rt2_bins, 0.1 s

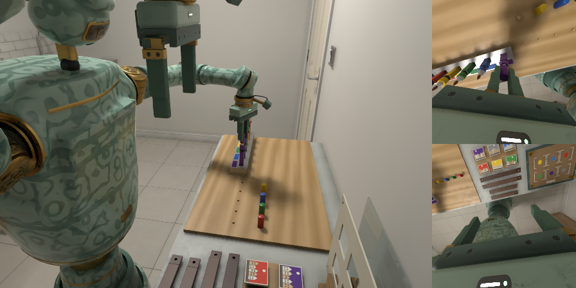R 377 -164 478, 0 0 -100, 0 -100 0, 110. L 419 404 167, 0 0 -100, -49 -87 0, 17. Base. Camera 512 -542 590, -18 88 -43, 98 20 -1

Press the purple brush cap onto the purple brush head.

0 128 128 128 128 128 128 0 128 128 125 128 128 128 234 128 128 128
